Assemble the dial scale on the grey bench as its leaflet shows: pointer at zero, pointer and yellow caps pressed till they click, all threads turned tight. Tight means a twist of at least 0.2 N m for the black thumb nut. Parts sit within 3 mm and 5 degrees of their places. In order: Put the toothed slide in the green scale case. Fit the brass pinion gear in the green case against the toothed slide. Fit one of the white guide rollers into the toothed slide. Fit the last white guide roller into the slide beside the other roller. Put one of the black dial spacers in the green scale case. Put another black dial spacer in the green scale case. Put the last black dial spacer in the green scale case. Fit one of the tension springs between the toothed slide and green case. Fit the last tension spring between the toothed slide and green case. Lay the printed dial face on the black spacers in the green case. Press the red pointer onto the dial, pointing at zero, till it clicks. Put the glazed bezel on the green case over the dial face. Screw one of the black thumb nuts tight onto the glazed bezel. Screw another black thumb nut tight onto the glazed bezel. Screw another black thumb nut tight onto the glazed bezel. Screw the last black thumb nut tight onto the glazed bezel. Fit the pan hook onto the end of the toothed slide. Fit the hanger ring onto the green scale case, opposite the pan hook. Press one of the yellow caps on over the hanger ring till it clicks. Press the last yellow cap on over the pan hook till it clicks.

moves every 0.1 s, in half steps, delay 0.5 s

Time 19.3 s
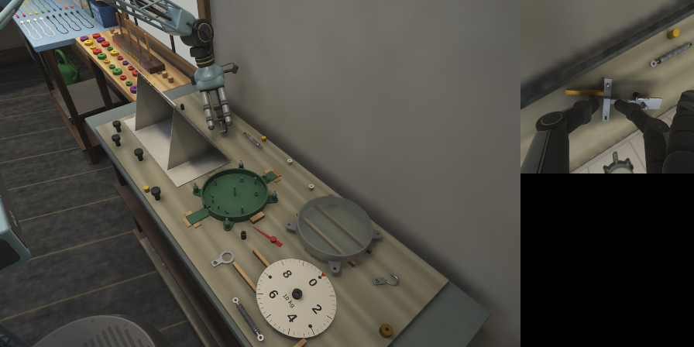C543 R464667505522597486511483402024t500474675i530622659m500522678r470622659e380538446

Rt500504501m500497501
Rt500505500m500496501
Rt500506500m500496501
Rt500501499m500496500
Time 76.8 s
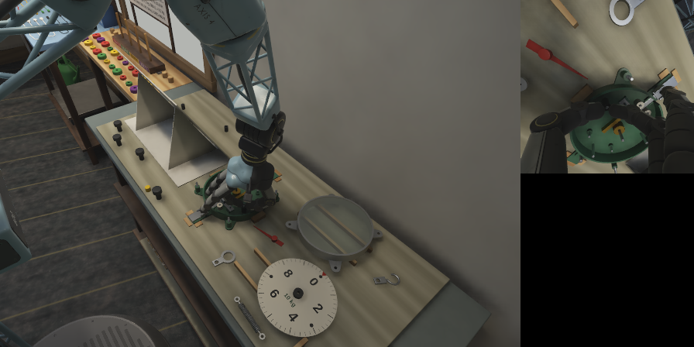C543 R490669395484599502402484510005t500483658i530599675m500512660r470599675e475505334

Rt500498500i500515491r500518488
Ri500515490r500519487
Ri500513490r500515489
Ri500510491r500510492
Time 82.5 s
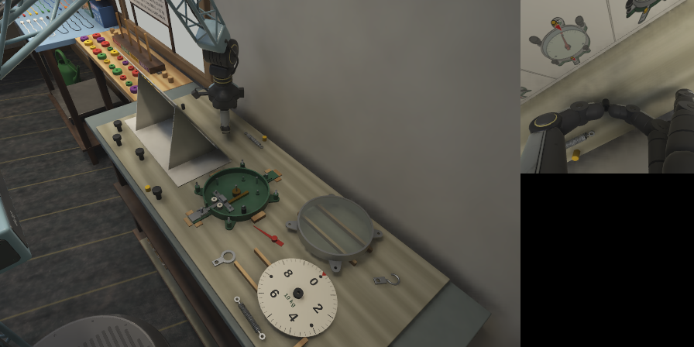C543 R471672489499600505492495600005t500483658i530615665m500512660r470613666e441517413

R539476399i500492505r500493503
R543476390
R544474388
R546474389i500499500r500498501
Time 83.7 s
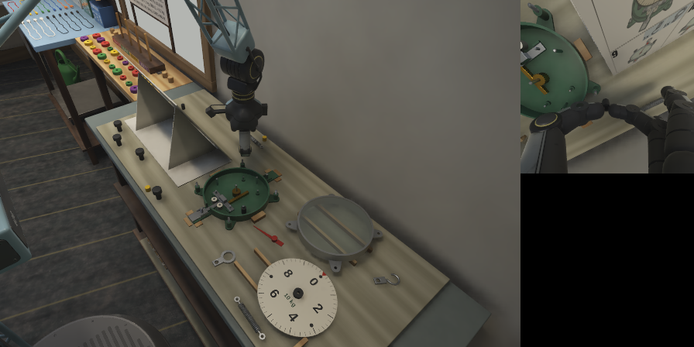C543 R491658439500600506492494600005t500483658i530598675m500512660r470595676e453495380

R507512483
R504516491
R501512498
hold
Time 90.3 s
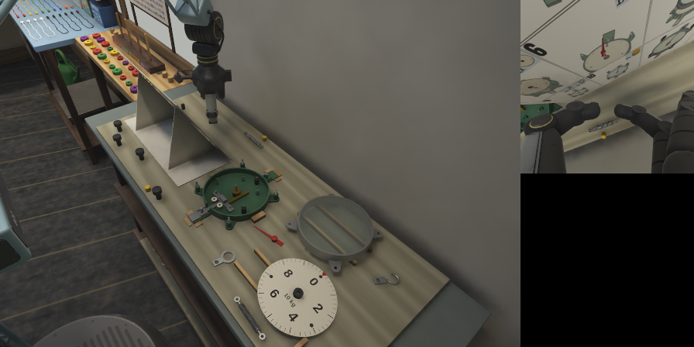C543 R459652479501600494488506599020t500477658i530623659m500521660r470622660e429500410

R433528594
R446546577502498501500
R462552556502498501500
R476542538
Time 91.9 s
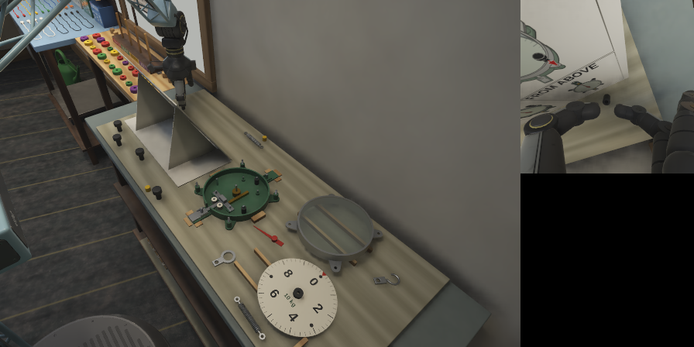C543 R427668524501600495484505599021t500477658i530623659m500521660r470622660e412530436

Rm500494500
R500498500t500503500m500494500
Rt500503500m500494500
R500500500t500503500m500494500
Rt500500498m500498498r500503497
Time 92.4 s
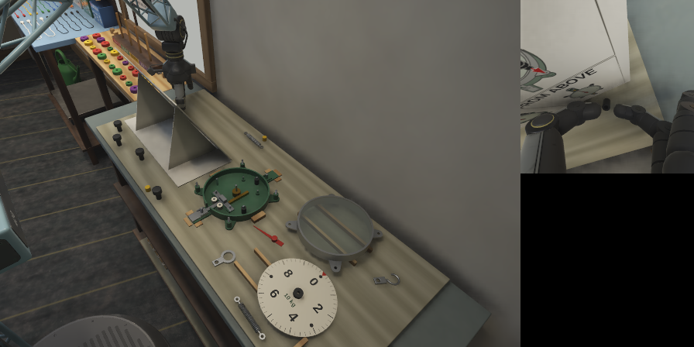C543 R426672524501600494484506599014t500481658i530622659m500518661r470621660e412531437

Rt500502497i500500499m500495496r500501499
Rt500504496i500496503m500493494r500497503
Ri500492506m500493496r500494505
Rt500506497i500493505r500492506
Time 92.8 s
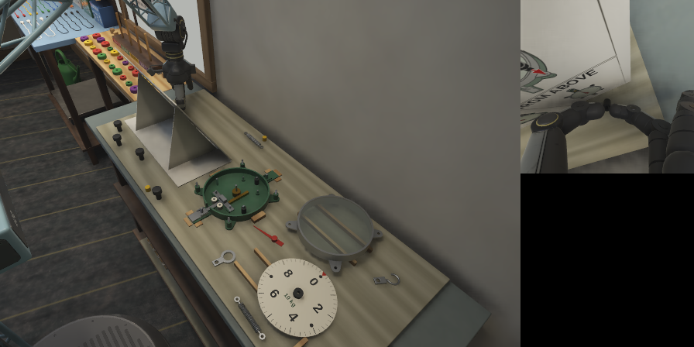C543 R426671524501600495484505599005t500484659i530622660m500513661r470621660e412531437

Ri500496503r500492506
Ri500499501r500494504
Rt500505497m500492496r500495503
R500496500
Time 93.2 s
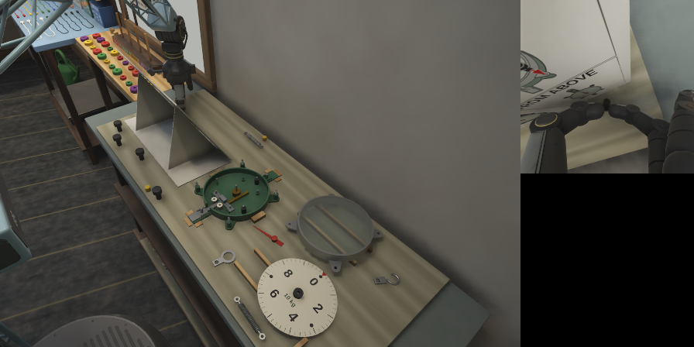C543 R426672524501600495484505599005t500483658i530616664m500512660r470619662e412531437

R502480494500498500500r500495503
R505458487500494500500i500499500r500494503
R511430472500486500500
R517412455500480500500r500495502
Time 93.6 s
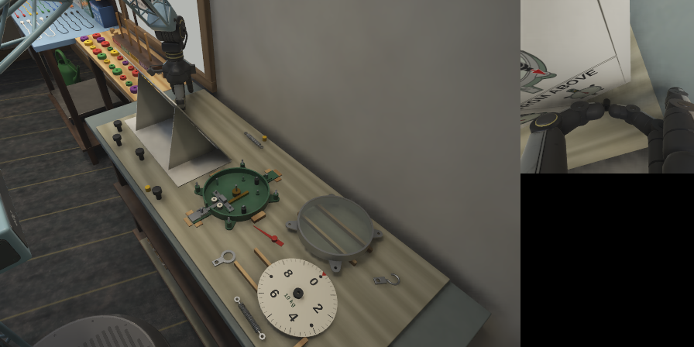C543 R426672524501600495484505599005t500483658i530608670m500512660r470610669e412531437

R524398441500472500500i500495503r500495502
R528392432500468500500i500493504r500494503
R532394422497464501500
R533400414497460501500
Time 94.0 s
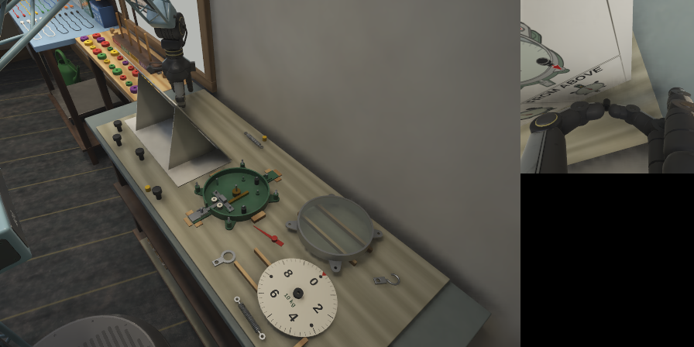C543 R427666522501600495481505598005t500483658i530607671m500512660r470603672e413524434

R536402413497458501500
R536402413497460501500i500498501r500499500
R536402413498460499500
R536404413498458499500
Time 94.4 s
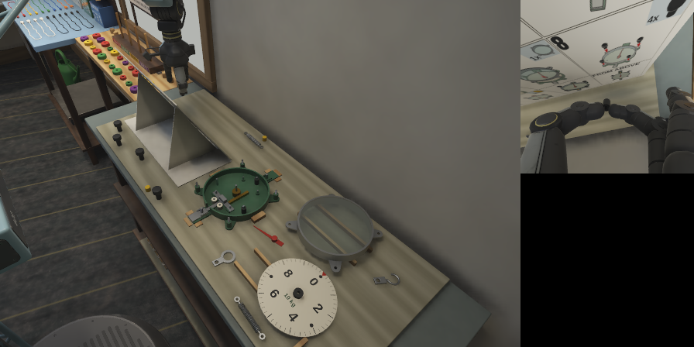C543 R432645510503600496461504592005t500483658i530602673m500512660r470597675e417502419

R535402411497458501500
R538404409497458501500
R540414404497456501500
R540426398497452501500
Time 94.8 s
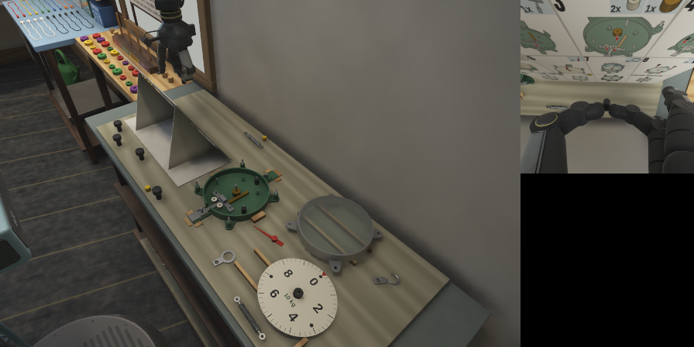C543 R439624492504600497436505577005t500483658i530600674m500512660r470595676e420484400

R543450392496450500500
R546470389496448500500
R545488391497448501500
R544496393500450500500
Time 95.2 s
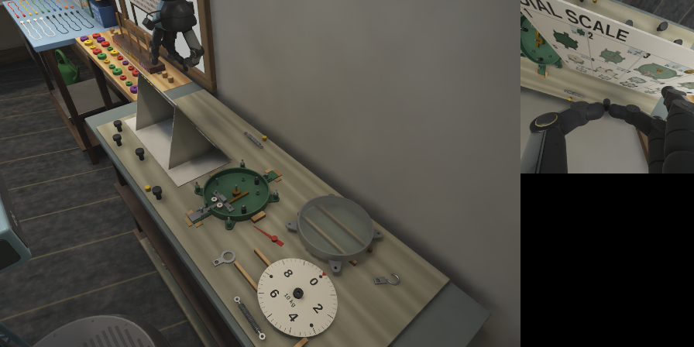C543 R447604473505600499415505553005t500483658i530599675m500512660r470595676e420469378

R544510395498452499500
R543530397498452499500
R538562408497456501500e534506455
R530594428499466502500
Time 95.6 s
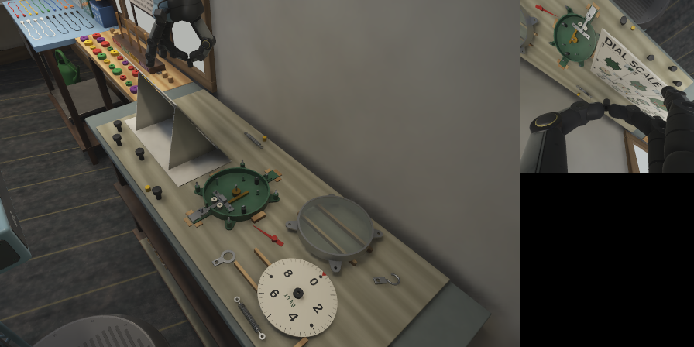C543 R454595454506600499403506523005t500483658i530599675m500512660r470595676e418462363

R522614453500478500500
R511620472500486500500
R504620484
R502618494501498498500
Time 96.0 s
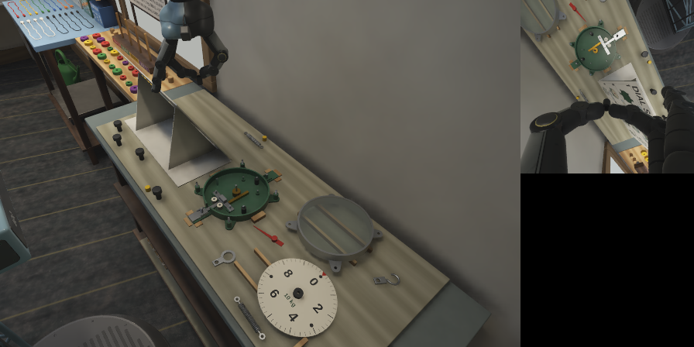C543 R464599429506600501402506483005t500483658i530599675m500512660r470595676e420459347

R500618500
R497616501
R500604500
R499582502
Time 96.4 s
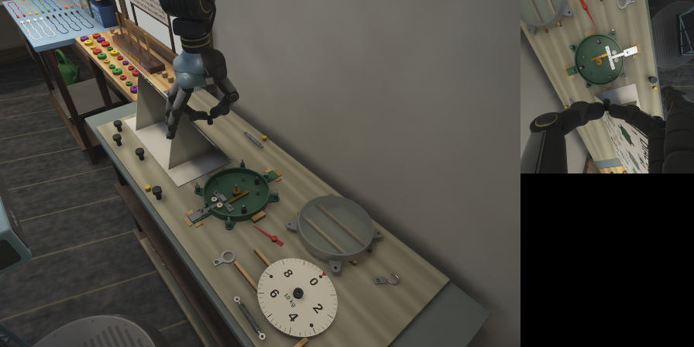C543 R468619420504600502405505468005t500483658i530599675m500512660r470595676e431465348

R499558502
R500540500
R500530500
R499526502
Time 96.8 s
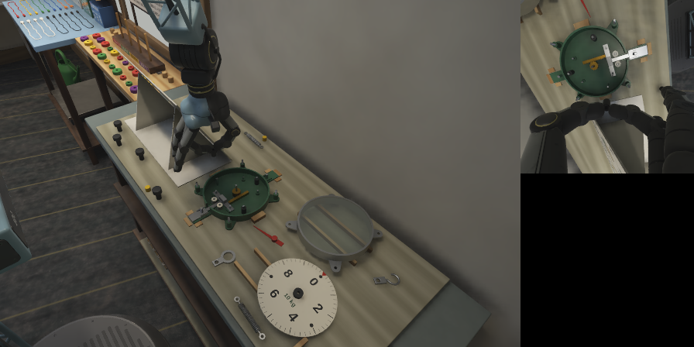C543 R468647419504600502406505467005t500483658i530599675m500512660r470595676e446480364

R500520500
R500510500
hold
hold
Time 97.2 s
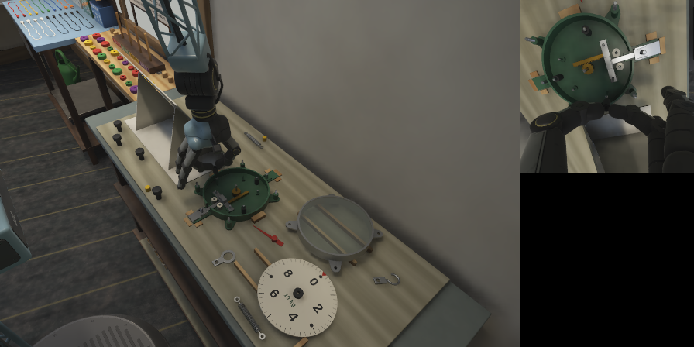C543 R469659419505600502406505467005t500483658i530599675m500512660r470595676e448486371

hold
hold
hold
hold
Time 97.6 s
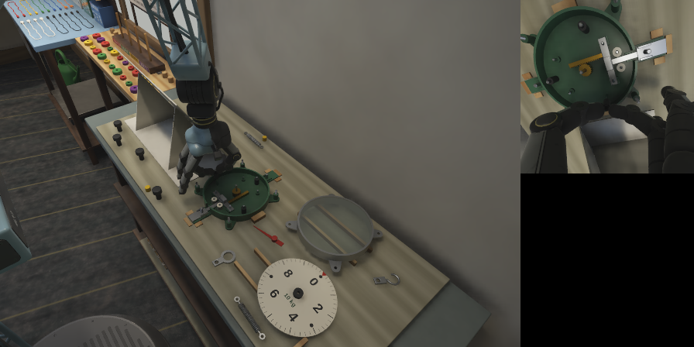C543 R469662420505600502406506467005t500483658i530599675m500512660r470595676e449487373

R502504501
R504508502
hold
R501504503
hold
R499504502
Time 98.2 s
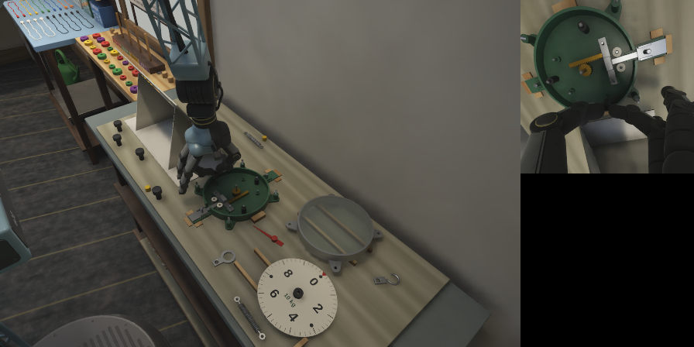C543 R469662420505600502406506467005t500483658i530599675m500512660r470595676e449487373

hold
R500504500
R500506500
R500508500
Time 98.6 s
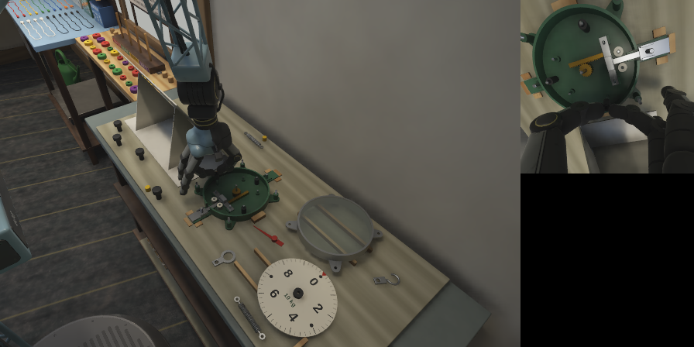C543 R469663420505600502406506467005t500483658i530599675m500512660r470595676e449488374

R500506500
hold
Rt500506497i500499500m500493497
hold
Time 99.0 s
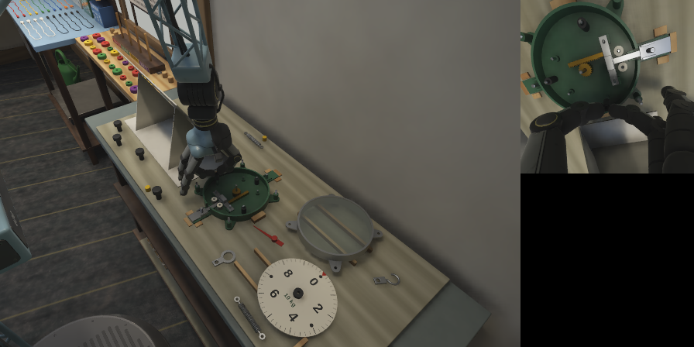C543 R469664420505600502406506468005t500483658i530599675m500512660r470595676e450489375

hold
R500508500i500497501
R500516500
R500520500
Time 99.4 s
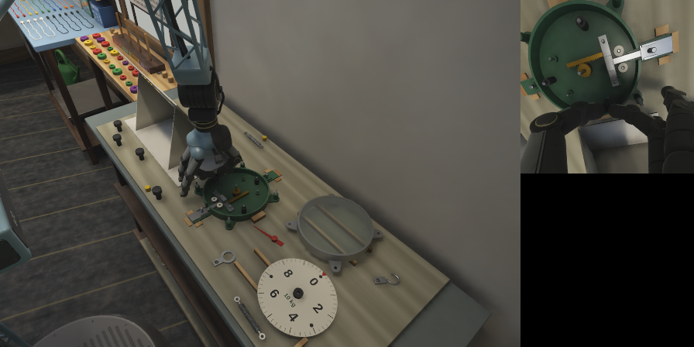C543 R469665420505600502406506468005t500483658i530598675m500512660r470595676e450490376

R501516498
R501510498
hold
hold
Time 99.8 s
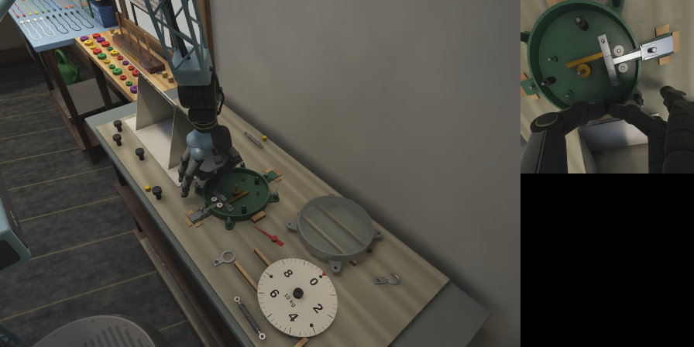C543 R469667420505600502406506468005t500484658i530596676m500513661r470595676e450491377

hold
hold
Rt500502498m500496498
Rt500500499m500499500
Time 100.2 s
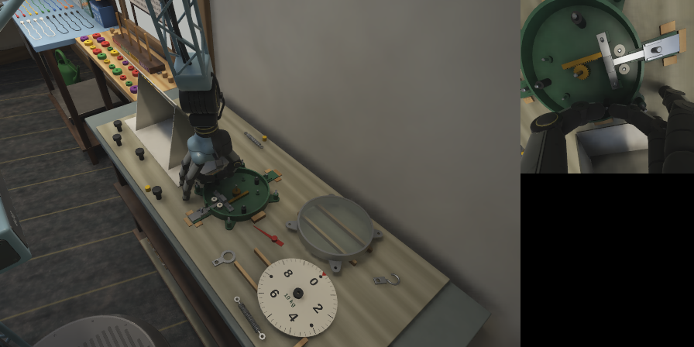C543 R469669420505600502406506467005t500484658i530595676m500513661r470595676e451492378

Rt500499500m500501500
Rt500499500
Rt500498500m500502500
Rt500497500i500512494m500504500r500512494
Rt500498500i500517491r500520489
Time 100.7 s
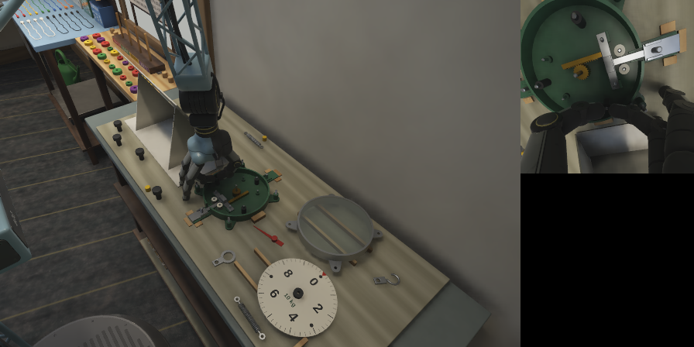C543 R469669420505600502406506467005t500484658i530595676m500513661r470595676e451492379

Ri500520488m500502499r500520488
Ri500516489r500517488
Ri500513490r500512491
Ri500509493r500508493
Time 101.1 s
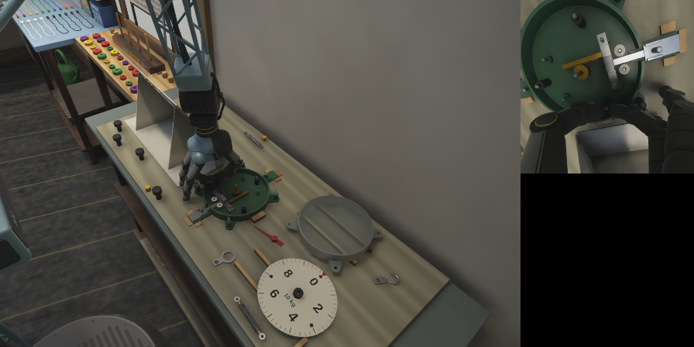C543 R469669420505600502406506467008t500483658i530595676m500514661r470595676e451492379

Ri500505495r500504496
Rr500501499
Rr500505496
Ri500505496r500505496
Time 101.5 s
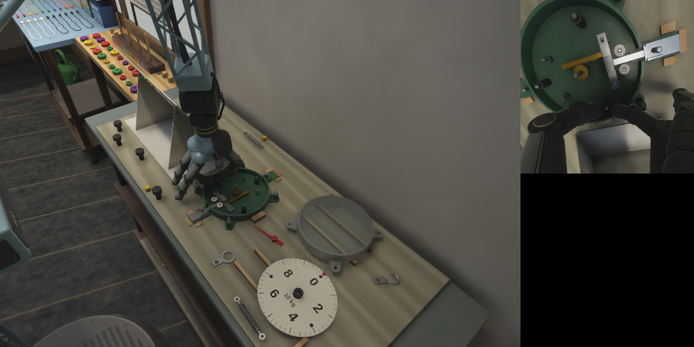C543 R469669420505600502406506467011t500481658i530617663m500516660r470618663e451492379

R500488500i500505496
R500464500
R500434500
R501408498
